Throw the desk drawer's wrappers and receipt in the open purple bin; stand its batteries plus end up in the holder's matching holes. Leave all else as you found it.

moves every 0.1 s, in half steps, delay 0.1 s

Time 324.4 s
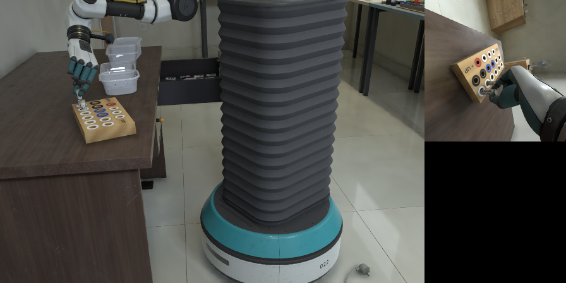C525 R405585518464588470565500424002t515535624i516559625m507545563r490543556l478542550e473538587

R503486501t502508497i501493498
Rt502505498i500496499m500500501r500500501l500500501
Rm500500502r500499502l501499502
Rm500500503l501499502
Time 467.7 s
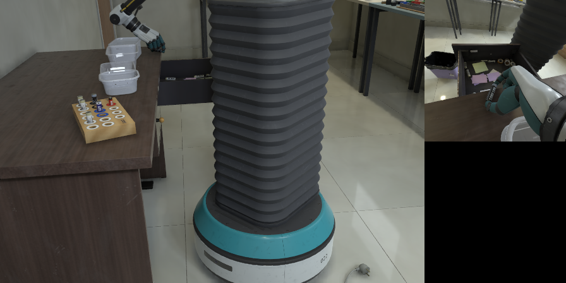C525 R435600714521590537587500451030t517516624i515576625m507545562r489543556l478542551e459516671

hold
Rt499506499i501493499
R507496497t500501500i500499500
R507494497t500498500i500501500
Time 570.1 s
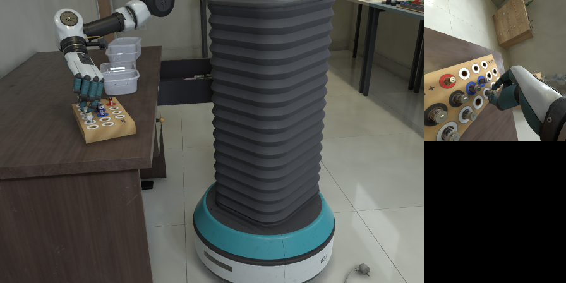C525 R417589494479594474577500436003t517533624i516559625m507544566r490541559l479540554e456532577

R503494501t500502500i501498500
Rt501500500i500499500
R503490501t500498500i500502500
R503486501t500498500
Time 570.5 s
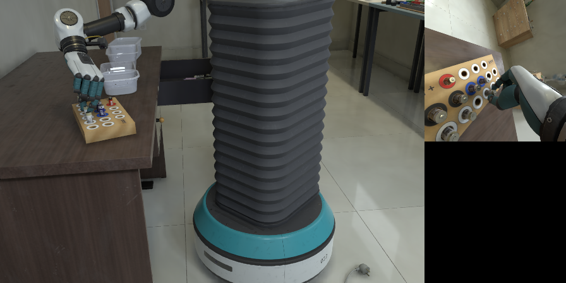C525 R417588494479594474577500436006t517531624i516560625m507544566r490541559l479540554e456532577

R503476501
R503468501i499502500m500500501r500500501l500500501
R503464501t499500500i499503500m500500502r500500502l500500502
R502464499t498499500m500501504
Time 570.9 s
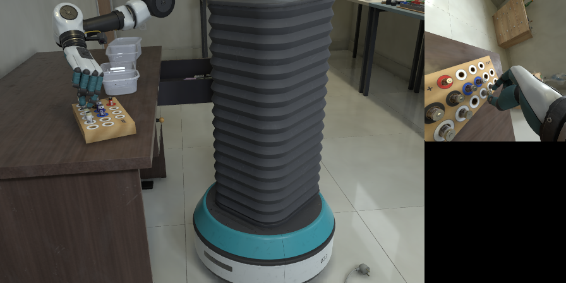C525 R417583494479594474577500436008t516530624i515562625m507544568r490541561l479540555e456532578

R502476499r500500502l500500502
R502486499i500501500m499500502r500500502
Rm499500502l500500502
Rr500500502
Rm500500502l500500502
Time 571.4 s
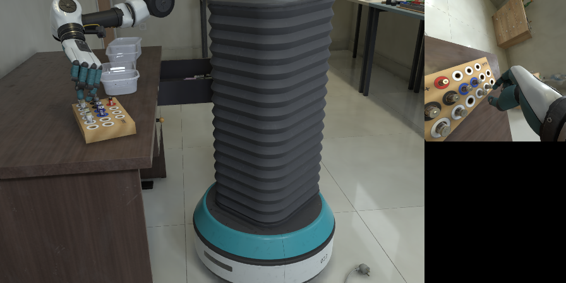C525 R416581494479594474577500436010t515530624i515564625m506544572r490541564l478540558e456532578

R503488501500494500500t500495500i500505500r500500502
R501474502497486499500m500500502r500499501
R497468503498478501500r500499501l501499501
R498480505499474503500t500498500m500499501r500499501
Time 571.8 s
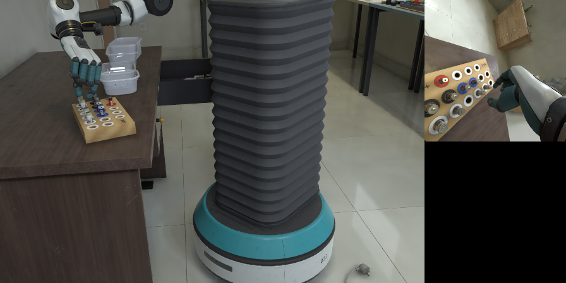C525 R416578494481594472582499442016t515525624i516568625m506544574r490541565l478540559e454530577

R499490503500478504500
R501496502
hold
hold
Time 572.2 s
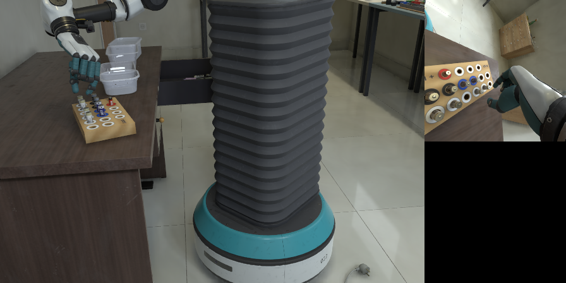C525 R416577494482594470587501451017t515524624i516569625m506544574r490540566l479539560e452527575

Rt504502500i499504501m500500501
Rt528515497i500525500m499502517r500499505l500500501
Rt547535485i500549491m498527544r498509535l500500514
Rt545552469i508560477m497579543r494552553l493521540
Rt519558458i509543477m499598513r493596529l483564536
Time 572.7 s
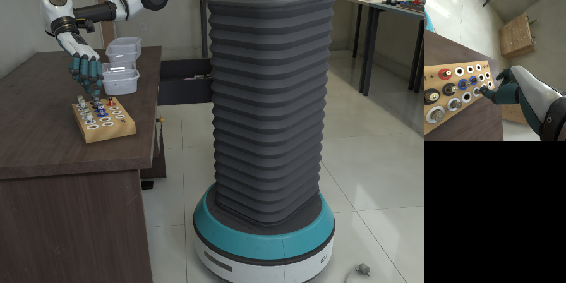C525 R416577494482594470587501451030t569567603i519627612m503597627r486570617l476548592e452527575

Rt492548463i509524481m500578481r495587498l479577511
Rt487526480i505510490l488559485
Rt491507496i503503497m501510491l497523485
Rt497496507i502494506m500478515r500493505l501504496
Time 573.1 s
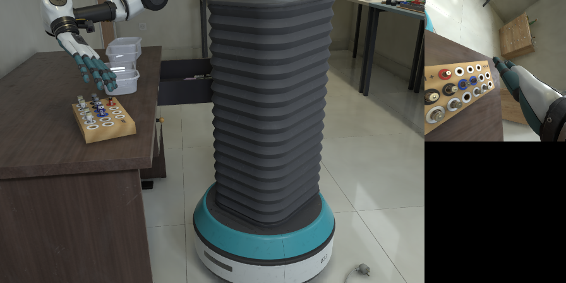C525 R416577494482594470587501451029t558602576i527641599m504651605r483638604l460620589e452527575

Rt494488514i502481517m501420518r503446517l503478513
Rt485483516i502475518m501394478r506406490l512435509
Rt479482511i502481512m501423441r506417449l517422476
Rt483488505i501489506r503460440l512447453
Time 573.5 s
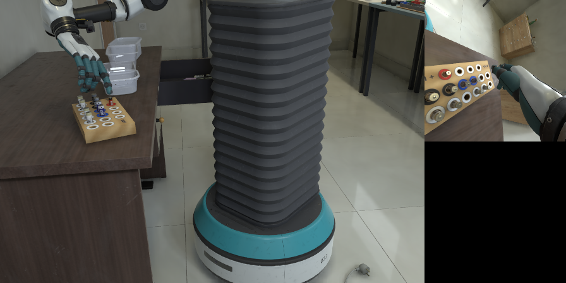C525 R416577494482594470587501450000t539583593i529616618m505540577r489538579l473541583e452527575

Rt491496500i500493504r501494465l508484463
Rt497497501m500500494
Rt499497501l501501495
R507500510497500497500t500497501r500500499l500501496
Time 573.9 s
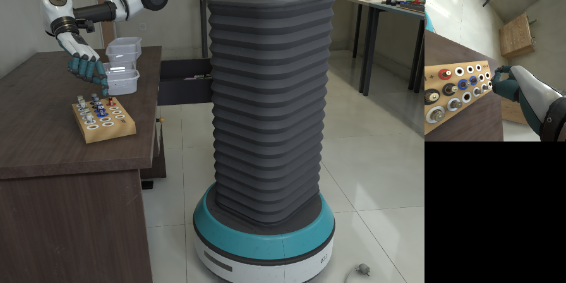C525 R416577494482594470587501450000t533579594i529611621m505540565r490537559l478537558e452527575

R515506528490502492500i500499500
R527514556480502485500t499500500
R541518582470502483500t499500500
R554520601464504488500
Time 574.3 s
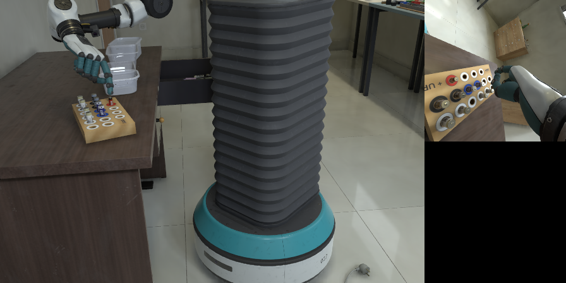C525 R420579503489591459586488450000t533578594i529610622m505540564r490537559l478538555e456537587

R563518612464506492500
R568516612465506496500
R572514612469508499500
R575514613473512499500
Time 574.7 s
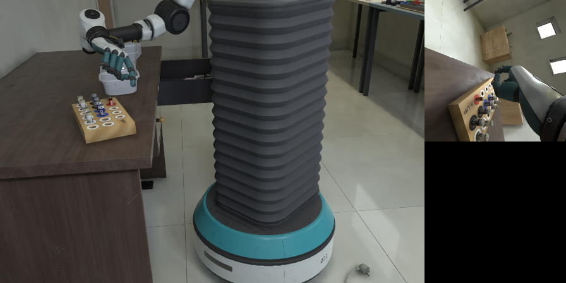C525 R432583524490580440583474451000t533578594i529610621m505540564r490537559l478538555e469552617

R575514613478516495500
R575516613482520489500
R574520611486526478500
R568524612489532466500
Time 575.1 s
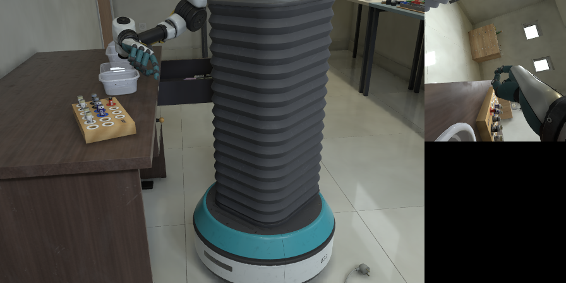C525 R448586548487572432571459443000t533578594i529610621m505540564r490537559l478538555e483551647

R562530613489536452500
R552534615492540442500
R545538616494544437500
R539540621495546436500
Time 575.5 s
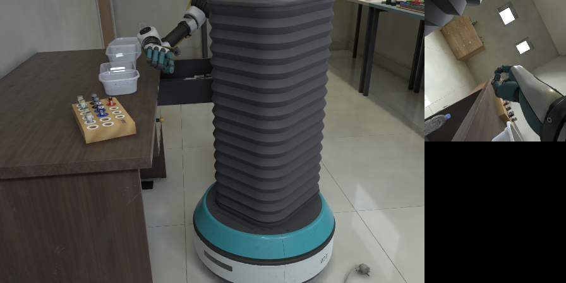C525 R459593571497571430533435432000t533578594i529610621m505540564r490537559l478538555e498543667

R533540621494548437500
R530540625495550441500
R526540626496552443500
R523538630499554448500
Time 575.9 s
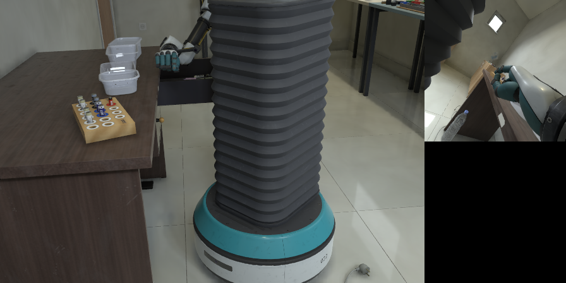C525 R464600595501569428483429432000t533578594i529610621m505540564r490537559l478538555e511533677

R521536631500556452500
R520534633502558455500
R517536635503560459500
R512534635505560463500
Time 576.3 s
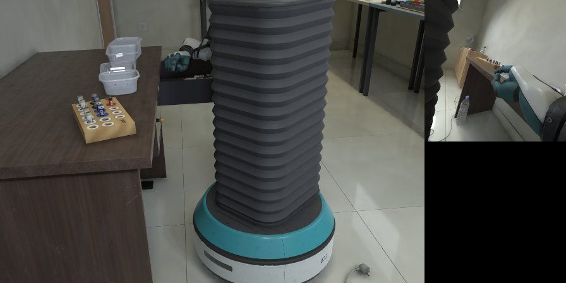C525 R468607621494570429439441447000t533578594i529610621m505540564r490537559l478538555e521524683

R510536634506562464500
R507536633507562466500
R502540631507566466500
R494542628506568464500
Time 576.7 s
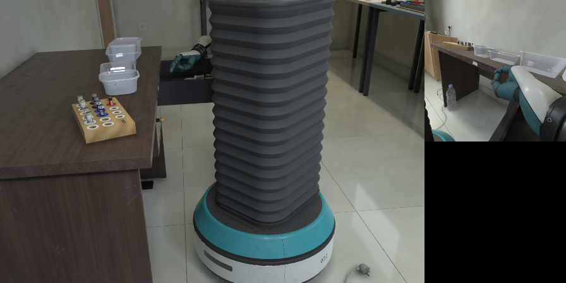C525 R468614644484574435414457472000t533578594i529610621m505540564r490537559l478538555e527517685

R485546618502570462500
R476550612496570462500
R463552604493572464500
R450548595489572470500
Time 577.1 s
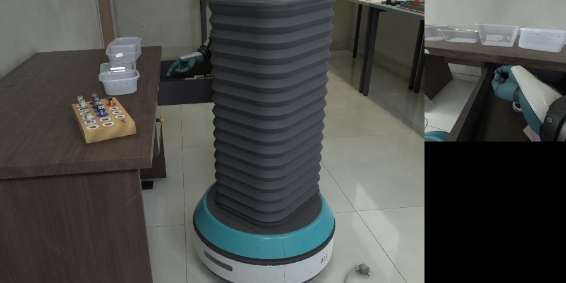C525 R463625669474578444404483522000t533578594i529610621m505540564r490537559l478538555e525517686

R441542588486572473500
R435536580486572478500
R432532572485568481500
R434524558485560485500
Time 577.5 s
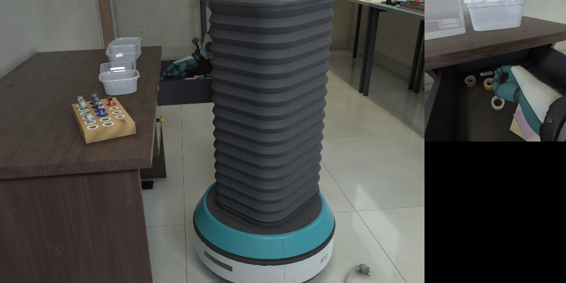C525 R450632685460577450423501563000t533578594i529610621m505540564r490537559l478538555e514519687

R443518548486552489500
R456510533490540492500
R468506521492528493500
R480502513496518495500
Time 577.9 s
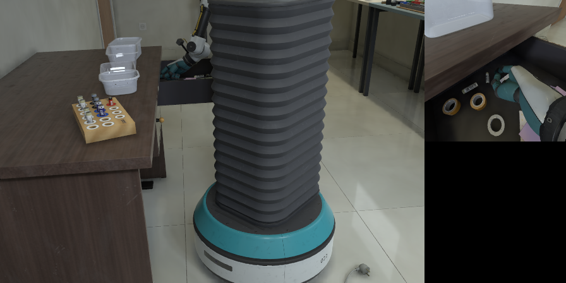C525 R442634692453576455440509579000t533578594i529610621m505540564r490537559l478538555e504520686

hold
hold
R499496498502500499500
hold
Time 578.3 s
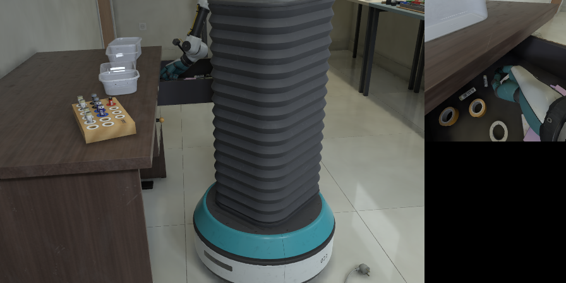C525 R441635692452576456443511581000t533578594i529610621m505540564r490537559l478538555e503521686

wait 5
R498496496
hold
hold
R500496496
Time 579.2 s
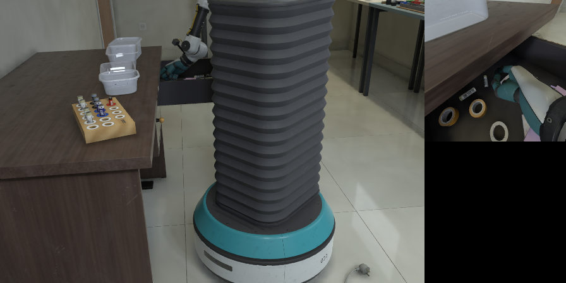C525 R441635692452576456443511581000t533578594i529610621m505540564r490537559l478538555e503521686

hold
hold
R481496487
R463500477
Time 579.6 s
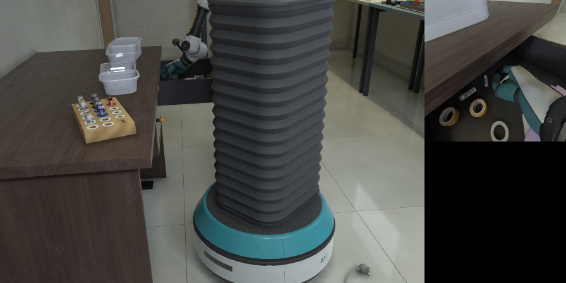C525 R440635692452576456443511581000t533578594i529610621m505540564r490537559l478538555e502521686

R456506470
R464512473
R475514478
R484512483
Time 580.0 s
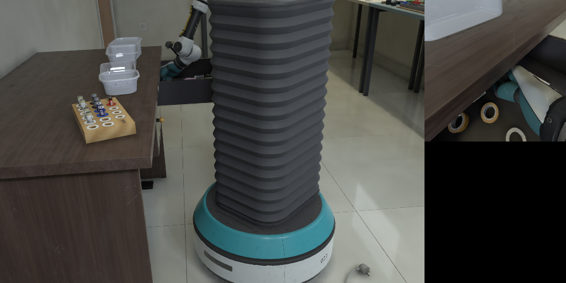C525 R432637687452576456443511581000t533578594i529610621m505540564r490537559l478538555e498524683

R491510489
R494506492
R503502492
R509498491
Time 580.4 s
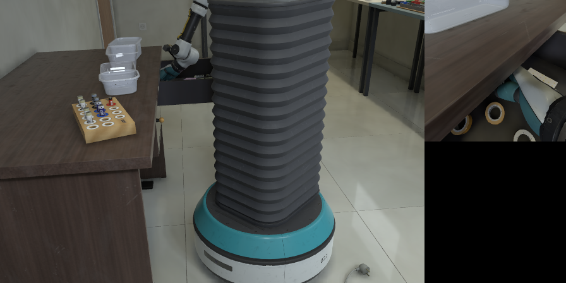C525 R431639685452576456443511581000t533578594i529610621m505540564r490537559l478538555e498527682

R518496487
R522496486
R527496486
R527496486
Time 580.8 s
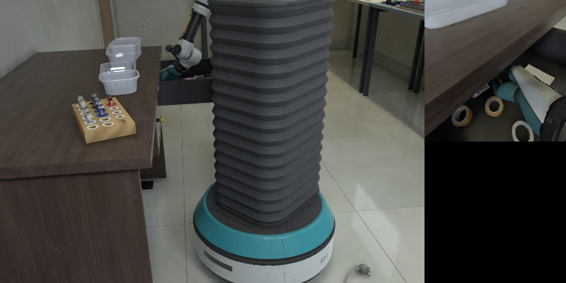C525 R436639683452576456443511581000t533578594i529610621m505540564r490537559l478538555e500526682

R526496484
R524496485
R521496488
R517496490
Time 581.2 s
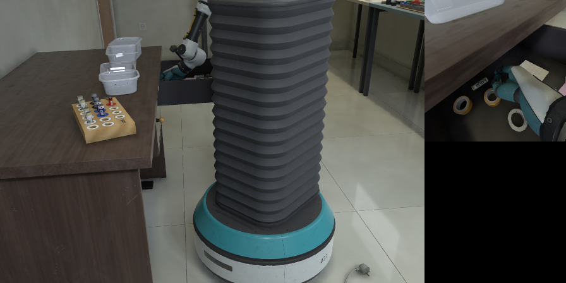C525 R440639681452576456443511581000t533578594i529610621m505540564r490537559l478538555e503525683

R510494493
R506492499
R509484505
R510478508
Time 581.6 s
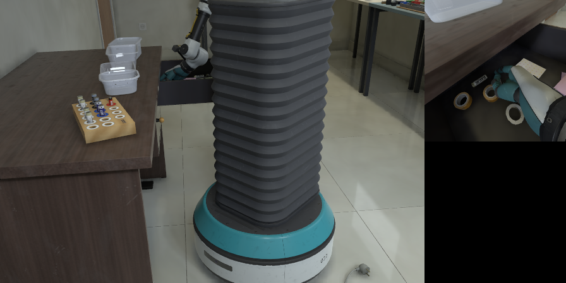C525 R442638681452576456443511581000t533578594i529610621m505540564r490537559l478538555e504524684

R514474511
R514474511
R512480508
R505488502
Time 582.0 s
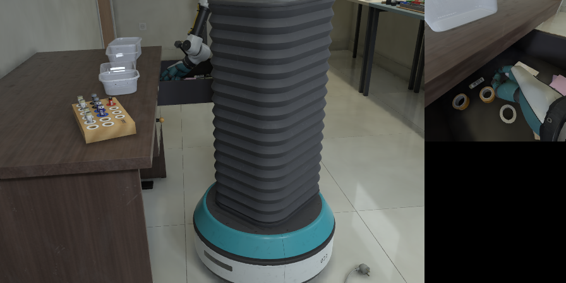C525 R445634683452576456443510581000t533578594i529610621m505540564r490537559l478538555e504519687

hold
hold
hold
R504476505
R514456507
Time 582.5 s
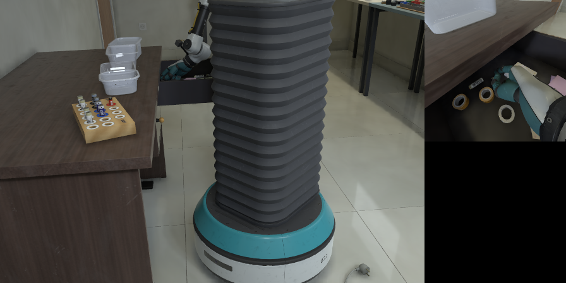C525 R445633684452576456443511581000t533578594i529610621m505540564r490537559l478538555e504518688

R534456498497508497500
R549472482497512493500
R551490466518488492500
R540502458542456490500
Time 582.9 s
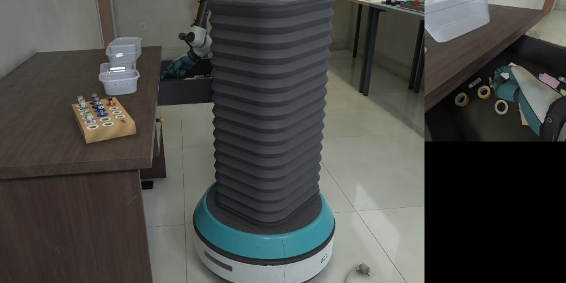C525 R454628681456581460441508580000t533578594i529610621m505540564r490537559l478538555e504511691

R522510455550430489500
R504514461544418485500
R491512469536416484500
R486510478528424485500
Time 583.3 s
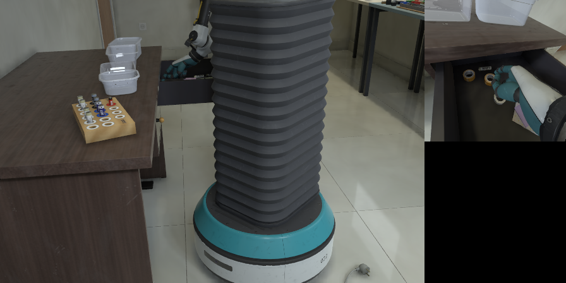C525 R456631674484594469408497540000t533578594i529610621m505540564r490537559l478538555e503510691

R481510482519442489500
R476512485512460492500
R466516482506480495500
R460520483
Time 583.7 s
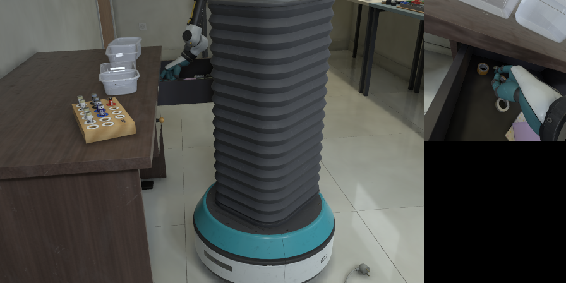C525 R452634672495596474401500517000t533578594i529610621m505540564r490537559l478538555e498511691

R460520483500500500500
R465516485
R473512488
R480508489
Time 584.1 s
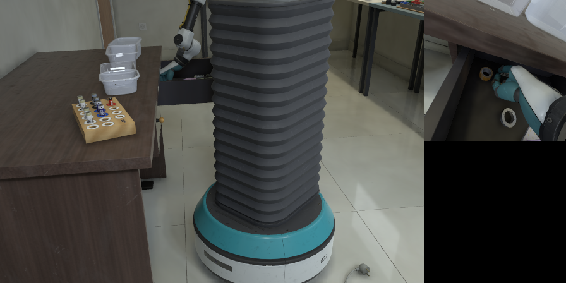C525 R444638669495596474401500517000t533578594i529610621m505540564r490537559l478538555e495516688

R486506493
R490504493
R495500502
R498498510
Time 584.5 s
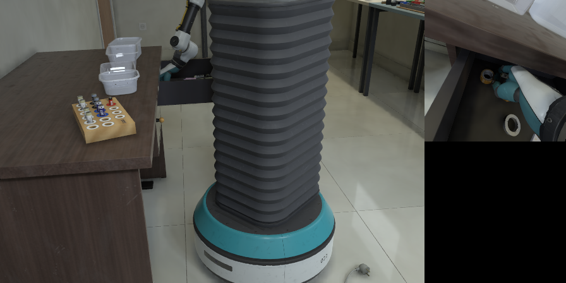C525 R443640669495596474401500517000t533578594i529610621m505540564r490537559l478538555e495518687

R500496520
R502496523
R502496528
R501496526
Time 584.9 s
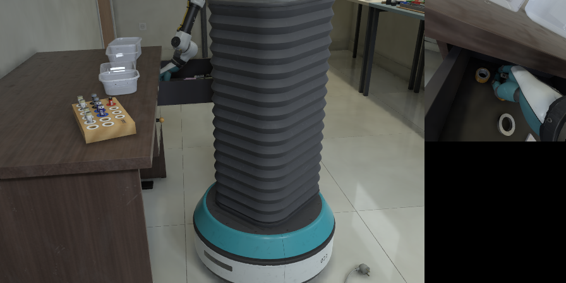C525 R443639674495596474401500517000t533578594i529610621m505540564r490537559l478538555e496518687

R501498526
R501496526
R501496522
R501496517
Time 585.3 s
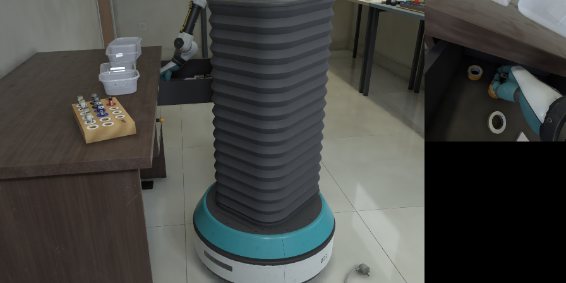C525 R443640680495596474401500517000t533578594i529610621m505540564r490537559l478538555e497518687

R502496504
R501496493
R507492486
R515488485
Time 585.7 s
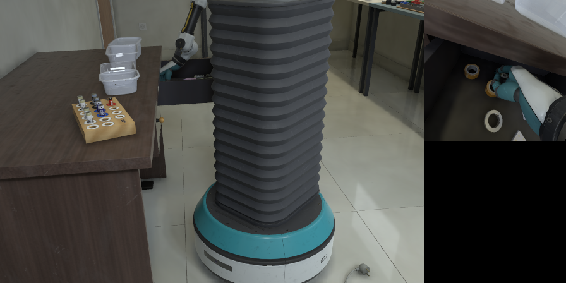C525 R443639679495596474401500517000t533578594i529610621m505540564r490537559l478538555e497518687

R527480486
R537474490
R545470493
R546470495
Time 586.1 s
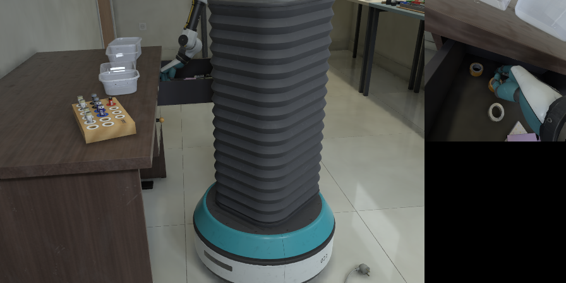C525 R450636678495596474401500517000t533578594i529610621m505540564r490537559l478538555e498512690

R532478494
hold
hold
R499498498
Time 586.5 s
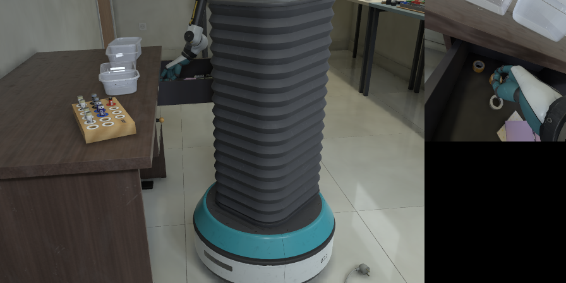C525 R454633677495596474401500517000t533578594i529610621m505540564r490537559l478538555e499509691

hold
hold
hold
R503496503504492505500
R510496508509482511500
